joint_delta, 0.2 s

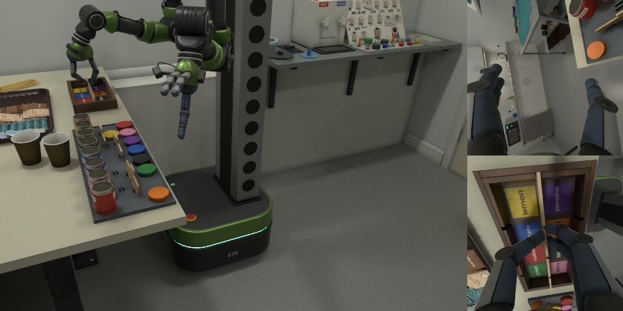R joints -17 -5 115 -10 -77 -164, 454 -120 804, -10 0 -100, -100 -1 10, 0, tips 0 -8 144, 12 7 146, -12 7 146. L joints 58 -9 134 0 -102 0, 322 599 952, 48 75 -46, -25 -38 -89, 126, tips 0 75 145, 12 -74 147, -12 -74 147. Torso joints 588. Base. Camera 544 1384 1306, -37 -79 -50, -91 41 3

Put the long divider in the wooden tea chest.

R502497485500519502500t500528483i500472483m500472482 L499500500500500501500 B500500500
